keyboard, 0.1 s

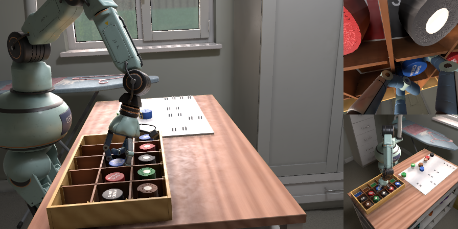R -190 437 921, -30 92 -25, -40 -36 -84, 46, tips 0 29 102, 50 29 147, -6 3 145. Base. Camera 475, -1 30 95, 100 4 0

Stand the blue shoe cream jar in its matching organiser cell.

> x14 index -1 0 0
